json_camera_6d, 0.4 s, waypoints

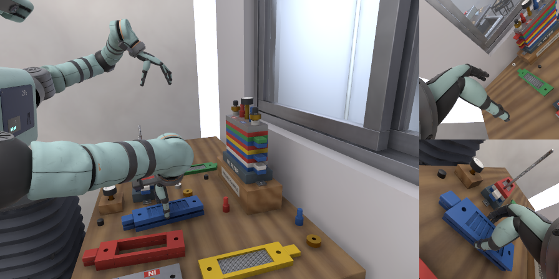R -118 177 652, 5 96 28, -38 -24 89, 51, tips 13 8 105, 20 72 105, 5 72 105. L -197 -209 927, 4 96 28, -97 11 -23, 81, tips 13 10 103, 18 -89 104, 3 -90 105. Base. Camera 1180, -5 -96 -28
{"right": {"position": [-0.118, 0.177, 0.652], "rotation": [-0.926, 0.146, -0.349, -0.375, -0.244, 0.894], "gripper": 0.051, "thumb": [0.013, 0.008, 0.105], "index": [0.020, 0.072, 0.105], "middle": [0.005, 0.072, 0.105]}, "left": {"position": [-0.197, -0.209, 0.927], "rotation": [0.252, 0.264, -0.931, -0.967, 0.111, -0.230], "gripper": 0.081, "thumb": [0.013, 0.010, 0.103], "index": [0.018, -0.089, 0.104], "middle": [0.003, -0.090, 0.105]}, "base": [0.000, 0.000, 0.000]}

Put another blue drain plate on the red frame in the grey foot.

{"right": {"position": [-0.131, 0.105, 0.651], "rotation": [-0.864, 0.182, -0.469, -0.501, -0.224, 0.836], "gripper": 0.038, "thumb": [0.013, 0.018, 0.104], "index": [0.020, 0.065, 0.105], "middle": [0.006, 0.066, 0.105]}, "left": {"position": [-0.198, -0.209, 0.927], "rotation": [0.252, 0.264, -0.931, -0.967, 0.112, -0.230], "gripper": 0.081, "thumb": [0.013, 0.010, 0.103], "index": [0.018, -0.089, 0.104], "middle": [0.003, -0.090, 0.105]}, "base": [0.000, 0.000, 0.001]}
